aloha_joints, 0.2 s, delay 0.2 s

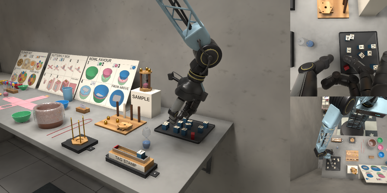R joints 32 60 4 80 20 53 -49, 739 -285 100, 0 38 -92, 100 8 3, 29, tips 0 -27 176, 30 126 156, 0 25 178, -30 -25 119. Torso joints 616. Base. Camera 88 -767 423, 67 69 -29, 71 -70 -1
[0.560, 1.043, 0.063, 1.400, 0.353, 0.931, -0.859, 0.19, 0.000, -0.027, 0.176, 0.030, 0.126, 0.156, 0.000, 0.025, 0.178, -0.030, -0.025, 0.119, 0.616, 0.000, 0.000, 0.000]

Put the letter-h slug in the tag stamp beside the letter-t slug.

[0.546, 1.124, 0.082, 1.251, 0.368, 1.012, -0.814, 0.19, 0.000, -0.028, 0.176, 0.030, 0.126, 0.156, 0.000, 0.025, 0.179, -0.030, -0.025, 0.119, 0.616, 0.000, 0.000, 0.000]
